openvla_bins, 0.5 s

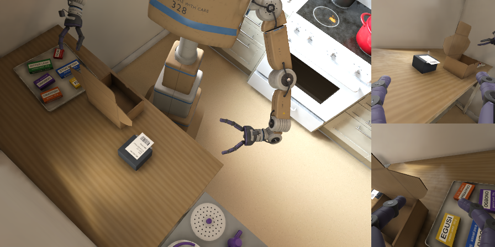R -535 -353 1254, -16 99 0, -92 -15 35, 79, tips 0 -50 146, 0 46 147. L 174 59 1239, -99 2 -11, -4 -99 15, 126, tips 0 75 146, 0 -74 147. Base. Camera 1286, 16 -42 -89

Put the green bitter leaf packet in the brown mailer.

73 123 131 165 153 183 147 128 129 128 128 128 128 128 128 128 128 128 128 255 128 128 128 128 128 128 128 128 128
